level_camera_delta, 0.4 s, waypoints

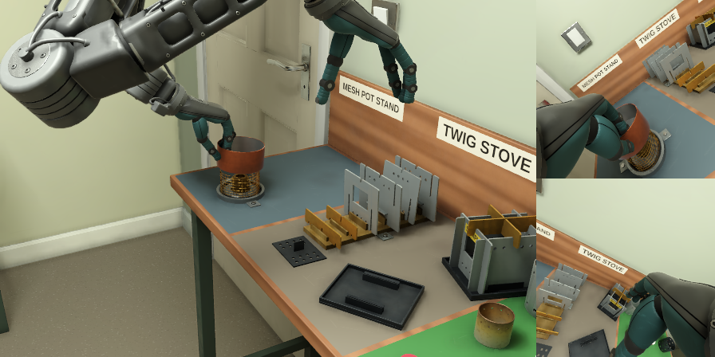R 135 247 825, 0 100 0, 98 0 22, 96, tips 15 -12 123, 21 106 124, 4 106 125, -13 107 122. L -98 468 1137, 19 98 9, -90 21 -39, 0, tips 16 -42 124, 22 -55 126, 5 -54 125, -12 -61 121. Base. Camera 571, 0 42 91, 100 0 0

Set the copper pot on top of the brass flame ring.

R500500500 L500501499500500499500t501476489i498517492m500507497r500503499
